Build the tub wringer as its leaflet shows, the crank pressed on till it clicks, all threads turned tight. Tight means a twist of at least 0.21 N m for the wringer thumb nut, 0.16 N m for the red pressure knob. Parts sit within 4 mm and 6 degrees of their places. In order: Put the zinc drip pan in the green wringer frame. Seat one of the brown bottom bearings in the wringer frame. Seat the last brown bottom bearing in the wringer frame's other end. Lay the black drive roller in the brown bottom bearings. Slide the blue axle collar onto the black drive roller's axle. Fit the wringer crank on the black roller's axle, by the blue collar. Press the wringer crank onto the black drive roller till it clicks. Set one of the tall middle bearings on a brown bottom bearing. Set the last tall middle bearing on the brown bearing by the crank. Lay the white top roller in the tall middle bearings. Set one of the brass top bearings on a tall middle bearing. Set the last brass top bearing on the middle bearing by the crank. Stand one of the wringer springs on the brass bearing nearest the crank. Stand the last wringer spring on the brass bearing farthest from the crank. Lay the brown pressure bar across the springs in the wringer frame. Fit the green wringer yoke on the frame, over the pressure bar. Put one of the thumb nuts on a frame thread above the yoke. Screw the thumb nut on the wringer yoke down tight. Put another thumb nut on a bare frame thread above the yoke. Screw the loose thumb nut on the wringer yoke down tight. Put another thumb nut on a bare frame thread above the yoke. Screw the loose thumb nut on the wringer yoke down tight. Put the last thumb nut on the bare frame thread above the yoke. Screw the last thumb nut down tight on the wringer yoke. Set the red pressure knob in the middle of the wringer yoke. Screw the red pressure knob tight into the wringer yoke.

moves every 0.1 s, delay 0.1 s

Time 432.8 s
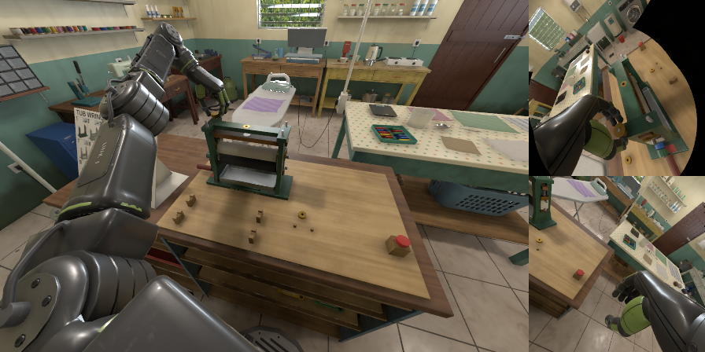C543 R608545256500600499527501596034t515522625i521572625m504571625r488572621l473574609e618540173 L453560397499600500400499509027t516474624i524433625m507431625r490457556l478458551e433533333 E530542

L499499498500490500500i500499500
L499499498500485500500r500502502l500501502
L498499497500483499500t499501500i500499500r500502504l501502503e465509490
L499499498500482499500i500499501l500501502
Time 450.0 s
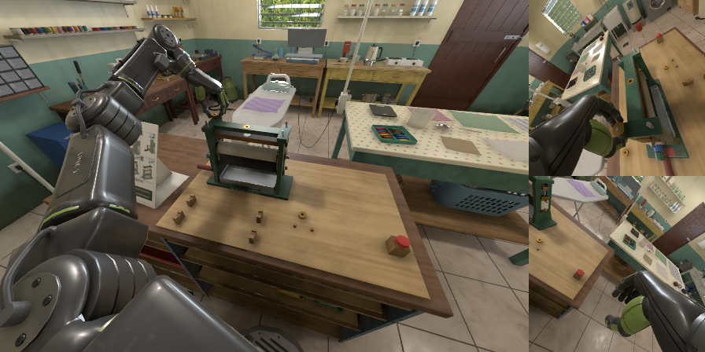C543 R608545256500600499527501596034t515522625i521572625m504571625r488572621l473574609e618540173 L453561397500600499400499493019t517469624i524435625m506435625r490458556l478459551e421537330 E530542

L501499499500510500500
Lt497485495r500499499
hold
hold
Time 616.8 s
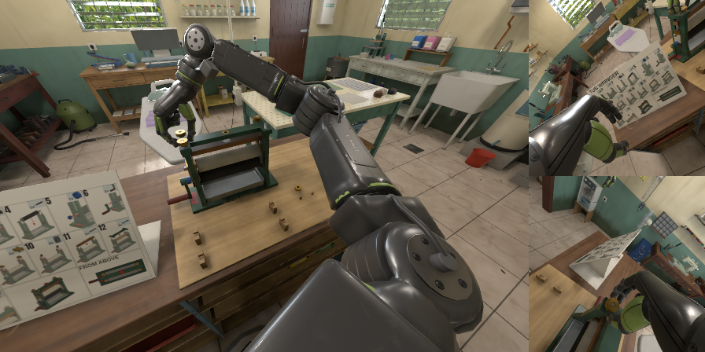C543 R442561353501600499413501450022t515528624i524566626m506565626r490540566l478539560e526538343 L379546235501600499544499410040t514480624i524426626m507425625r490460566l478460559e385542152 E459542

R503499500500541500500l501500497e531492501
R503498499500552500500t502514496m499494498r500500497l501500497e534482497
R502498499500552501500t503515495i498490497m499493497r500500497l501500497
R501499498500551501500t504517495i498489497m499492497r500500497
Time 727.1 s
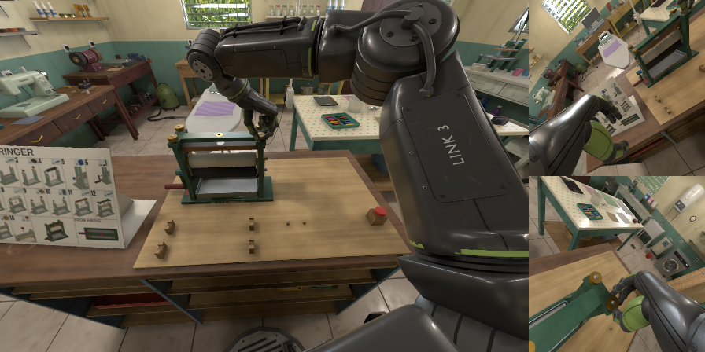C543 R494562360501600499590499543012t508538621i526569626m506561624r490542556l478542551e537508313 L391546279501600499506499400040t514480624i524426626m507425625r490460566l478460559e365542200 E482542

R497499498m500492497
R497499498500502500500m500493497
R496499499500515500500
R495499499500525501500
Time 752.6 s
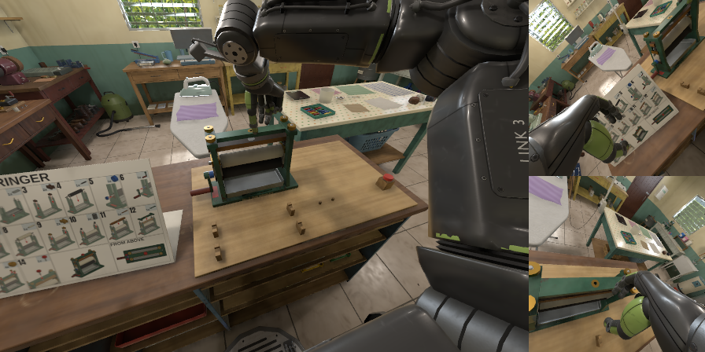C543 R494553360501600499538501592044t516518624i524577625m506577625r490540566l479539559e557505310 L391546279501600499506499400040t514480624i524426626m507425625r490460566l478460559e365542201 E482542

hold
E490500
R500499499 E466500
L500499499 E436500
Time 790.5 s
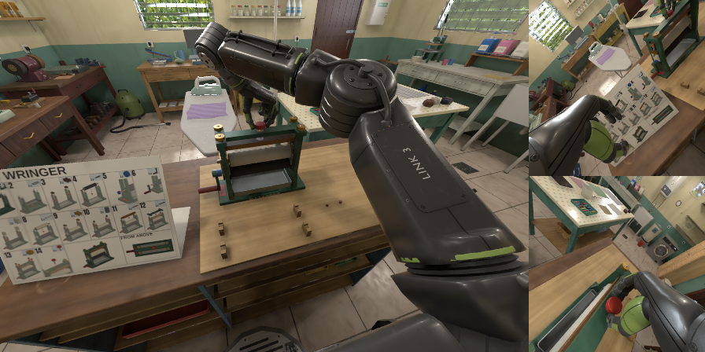C543 R493560375501600499589500546031t514524624i524571625m506570625r490542556l478542551e531522317 L394546284501600499501499400040t514480624i524426626m507425625r490460566l478460559e364542207 E484542

hold
Rr500499501l500499501
R502499498500499500500r501497503l500500503
R502499498500485500500t501499500r500498506l500499503
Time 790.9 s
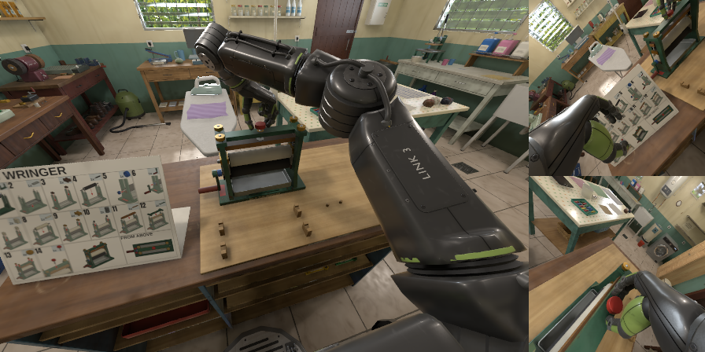C543 R493560375501600499589500546037t514521624i524574625m506574625r490542557l478541552e531522317 L394546284501600499501499400040t514480624i524426626m507425625r490460566l478460559e364542207 E484542

R502498499500466500500l501498506e537492503
R503498499500453501500r500500503
R504498499500447501500r500500502l500500503
R503499499500443501500r500500502l500500502e555505500
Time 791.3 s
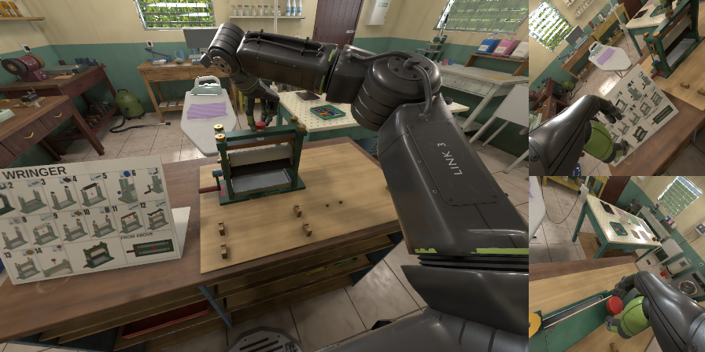C543 R493560375501600499553500585038t515520624i524574625m506574625r490540562l479539558e545520318 L394546284501600499501499400040t514480624i524426626m507425625r490460566l478460559e364542207 E484542

R502499499500441500500m501500500r500500502
R501498498500442501500r500500502
R502499499500445501500r500500502
R502499501500448501500e521520501
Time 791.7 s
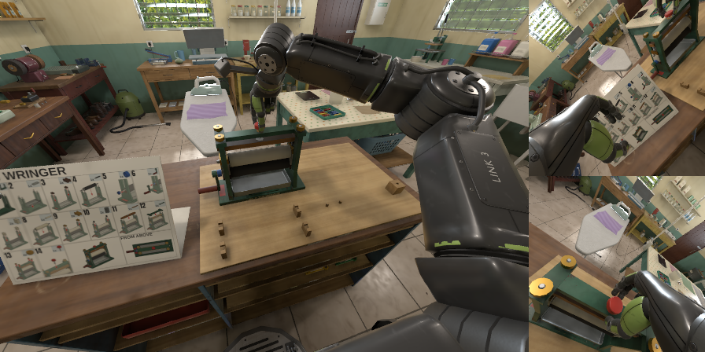C543 R493560374501600499471501596038t515520624i524574625m507574625r490540565l478539559e566525318 L394546284501600499501499400040t514480624i524426626m507425625r490460566l478460559e364542207 E484542

R502499501500450501500
R502498501500451501500i500499500m500499500
R502499501500451501500t500504500i500495500m500496500
R501499501500449501500m500496500e469521512
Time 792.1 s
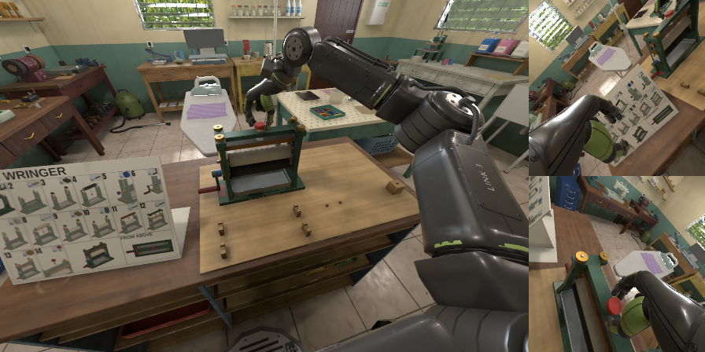C543 R493560375501600499414502550038t515520624i524573625m507573625r490540566l478539559e571534319 L394546284501600499501499400040t514480624i524426626m507425625r490460566l478460559e364542207 E484542

R501500500500456501500i500495500m500496500
R501501499500476500500t500503500i500497500m500496500
R502499498501501500500
R502498498500527500500t500507499i499496499m499497499
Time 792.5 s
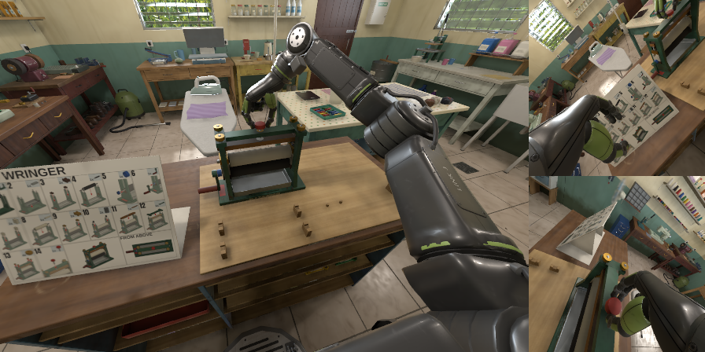C543 R494560375501600499400501504029t515524624i524568625m507568625r490540566l478539559e560539322 L394546284501600499501499400040t514480624i524426626m507425625r490460566l478460559e364542206 E484542

R503499498500544500500t502519495i499491497m499493497r500500497l501500498
R502499498500550500500t503525492i498488496m499489495
R501499498500551500500t503519494i498489497m500490496r500500497l501501497
R500499498500552500500t504518495i498488497m500489496r500500497
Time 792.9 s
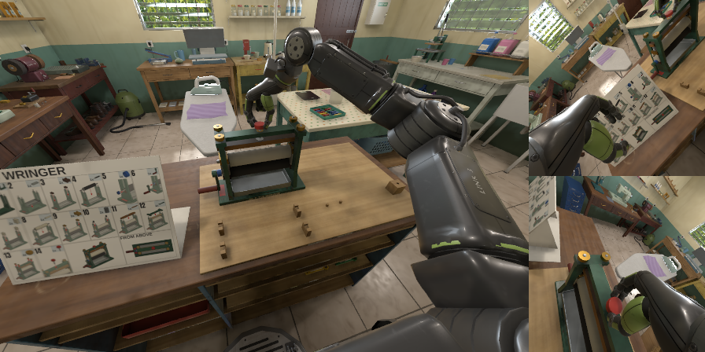C543 R493560374501600499422502562025t514527623i524567625m506568625r490540563l479539557e570538320 L394546284501600499501499400040t514480624i524426626m507425625r490460566l478460559e364542206 E484542

R500499498500553500500t504516496m500489497l501500498
R500499498500555499500t503515496i499489497m500490497r500500497l500500498
R500500498500557499500t503514497i499490498m500491497l500500498e462481503
R500500499500559499500t503512497i498491498r500501497l500500498e453479501
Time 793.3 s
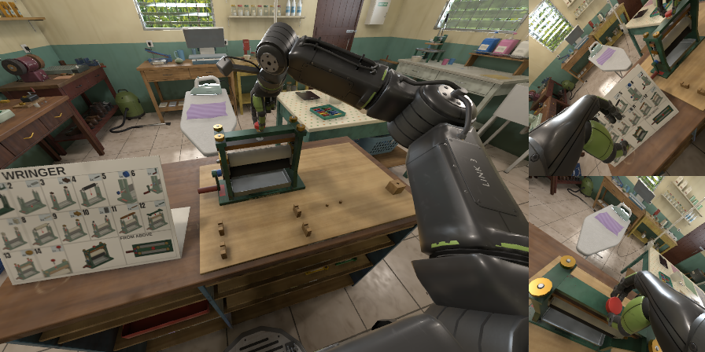C543 R493560374500600498490502599026t514527624i524567625m506568625r490540560l479540554e566531319 L394546284501600499501499400040t514480624i524426626m507425625r490460566l478460559e364542206 E484542

R500500499500560499500t503511497i498492498m500492497l500501498
R500501498500558499500t503510497i498493498m500494498r500501498l500501498e440483495
R500501498500555499500t503509498r500501498e438484490
R500500498500546499500t502506499i499496499m500496499r500501499
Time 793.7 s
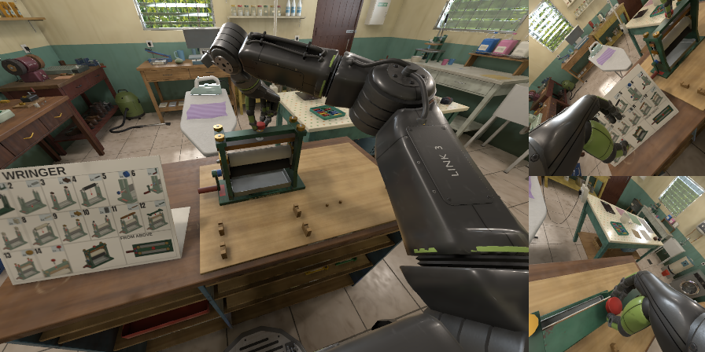C543 R493560375500600499569501573026t515526624i524567625m506568625r490541558l478541552e545523319 L394546284501600499501499400040t514480624i524426626m507425625r490460566l478460559e364542207 E484542

R500499498500526499500t500502500i500499500m500499500r500500501l500500501e464500494
Rt500499500i500501500m500501500
R500500498500501500500t500496500i500503500m500503500
Rt500495500i500504500m500504500
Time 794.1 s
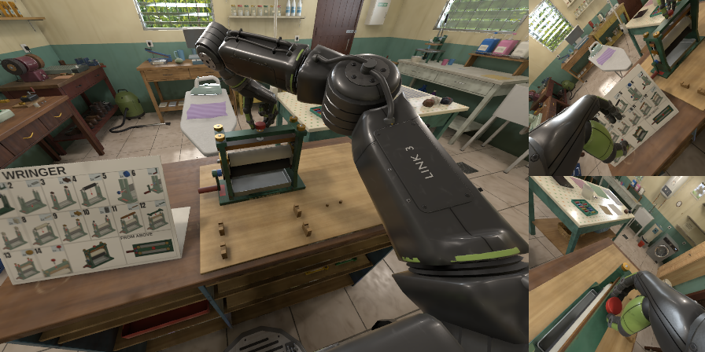C543 R493560375501600500588500547029t514525624i524569625m506570625r490541558l478541553e531521316 L394546284501600499501499400040t514480624i524426626m507425625r490460566l478460559e364542207 E484542

Rt500497500
hold
hold
R502499499500494500500
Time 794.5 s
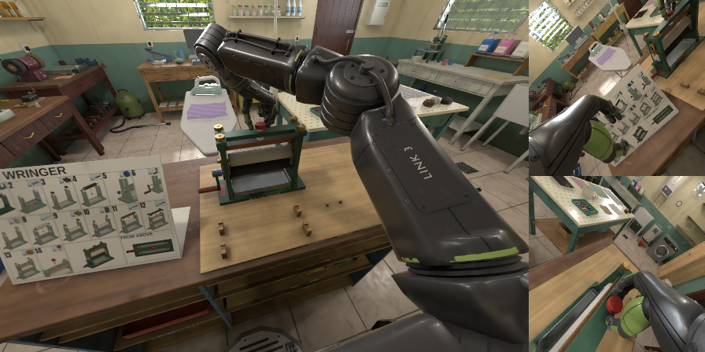C543 R493560375501600499588500547036t514521624i524572625m506573625r490541558l478541553e531521316 L394546284501600499501499400040t514480624i524426626m507425625r490460566l478460559e364542207 E484542

R503498499500476500500
R503498499500459500500
R503499498500449501500i500501500l500499500e554495502
R503499498500444501500t500499500r500499504l501498503
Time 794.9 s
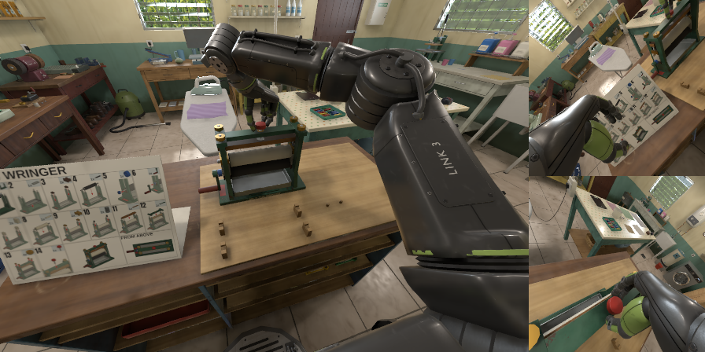C543 R493560375501600499561500579036t514521624i524573625m506573625r490541558l478541553e542519317 L394546284501600499501499400040t514480624i524426626m507425625r490460566l478460559e364542207 E484542

R503498499500442501500
R502498499500441500500l501499503e548515499
R501499500500443500500t501499501r500500502
R501499500500447501500r500500502l500500502
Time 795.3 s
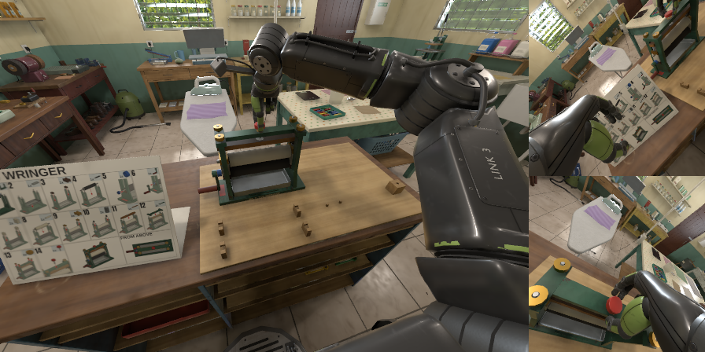C543 R493560374502600499480501598038t514521624i524573625m506573625r491540562l479539556e564522317 L394546284501600499501499400040t514480624i524426626m507425625r490460566l478460559e364542207 E484542

R502499500499450501500r500500502
R503499501499451501500r500500502l500500502
R502499501500450501500t500506500i500495500m500495500r500500502l500500502
R501499501500449501500e477525511
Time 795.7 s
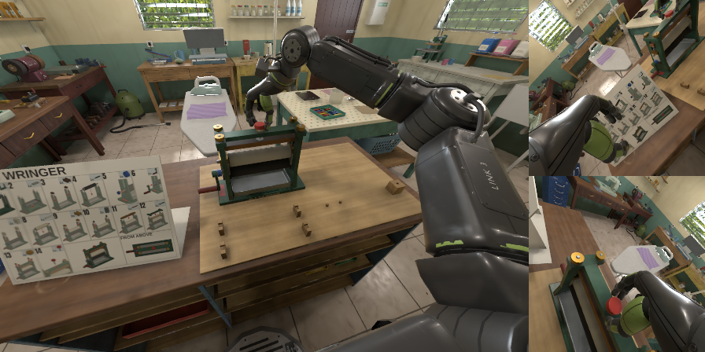C543 R494560375502600499418502558038t515520625i524573625m506573625r491540565l479539558e571532318 L394546284501600499501499400040t514480624i524426626m507425625r490460566l478460559e364542207 E484542

R501500500500450501500t500506500i500494500m500495500
R501501499500467501500t500507498i499497499m500497499
R501500499501489500500t501513496i499494498m500494498r500501498l500501498
R502499498500516499500t501517495i499493498r500500497l501500497
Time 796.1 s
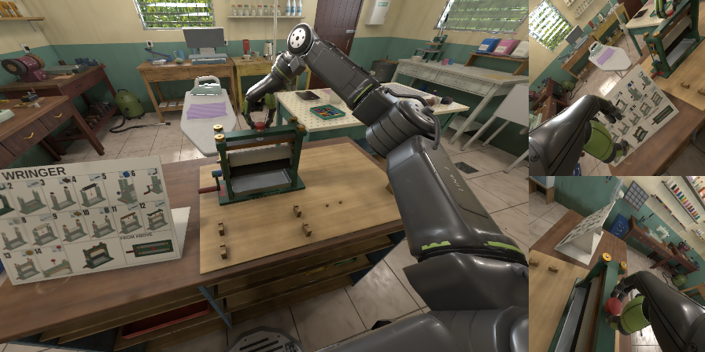C543 R494560375500600499400500504028t516525624i524568625m506568625r491540566l479539559e561539322 L394546284501600499501499400040t514480624i524426626m507425625r490460566l478460559e364542206 E484542

R502499498500539499500m500494498l501501497
R501499498500549500500t501517496i499493499m499493498r500500497l501501497
R501499498501551501500t502516496r500500497
R500499498500551500500t502515496l500500498
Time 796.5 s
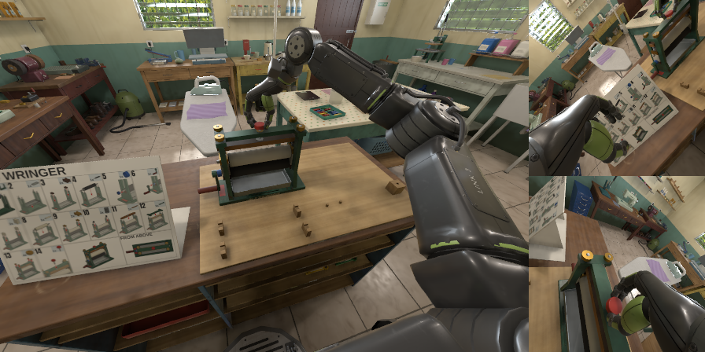C543 R493561375501600499417502556026t514527624i524568625m506568625r491540562l479540555e569538320 L394546284501600499501499400040t514480624i524426626m507425625r490460566l478460559e364542206 E484542

R500499498500553500500t503512497i499493498m500493498r499500497l500500498
R500500499500554500500t502510497i499494498m500494498l500500498
R500500499500556499500t503509498i499495499m500495498r500501497l500501498e468478501
R500500499499558499500t502509498r500501498l500501498e455475500
